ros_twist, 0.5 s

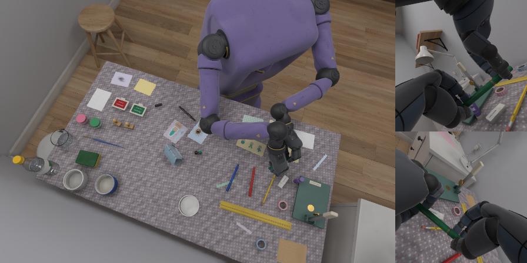R 653 -223 119, 0 -15 -99, 100 0 0, 6, tips 18 29 106, 26 50 106, 7 50 106. L 648 -133 102, 60 -14 -79, -80 -10 -59, 5, tips 17 -29 105, 26 -50 107, 7 -50 107. Camera 672 -563 1008, -31 13 -94, 42 91 -1

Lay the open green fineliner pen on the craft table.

right_twist: {linear: {x: 0.000, y: -0.061, z: 0.008}, angular: {x: 0.00, y: 0.00, z: 0.00}}
right_gripper: {position: 0.000}
right_thumb: {thumb_x: 0.000, thumb_y: 0.000, thumb_z: 0.000}
right_index: {index_x: 0.000, index_y: 0.000, index_z: 0.000}
right_middle: {middle_x: 0.000, middle_y: 0.000, middle_z: 0.000}
left_twist: {linear: {x: 0.000, y: 0.000, z: 0.000}, angular: {x: 0.00, y: 0.00, z: 0.00}}
left_gripper: {position: 0.000}
left_thumb: {thumb_x: 0.000, thumb_y: 0.000, thumb_z: 0.000}
left_index: {index_x: 0.000, index_y: 0.000, index_z: 0.000}
left_middle: {middle_x: 0.000, middle_y: 0.000, middle_z: 0.000}
